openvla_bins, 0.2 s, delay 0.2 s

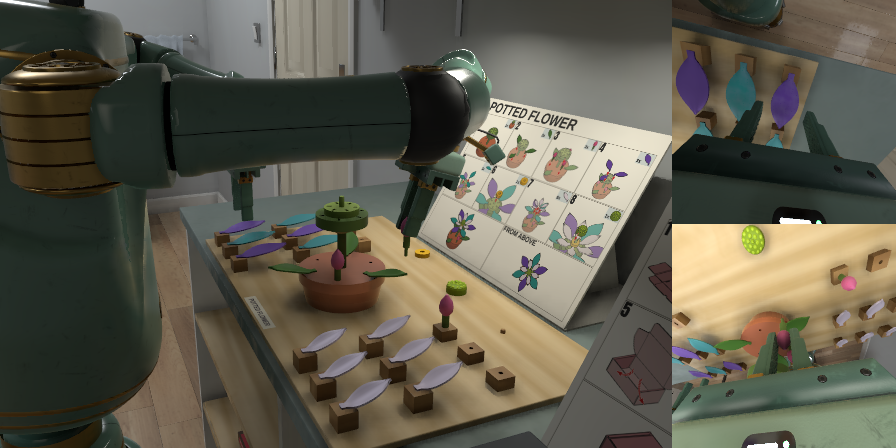R 105 2 919, -29 92 24, 26 32 -91, 18. L -175 -29 1196, 1 94 34, -36 -31 88, 57. Base. Camera 434, -1 -95 -32

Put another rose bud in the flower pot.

115 132 133 129 125 128 23 128 128 128 128 128 128 133 128 128 128
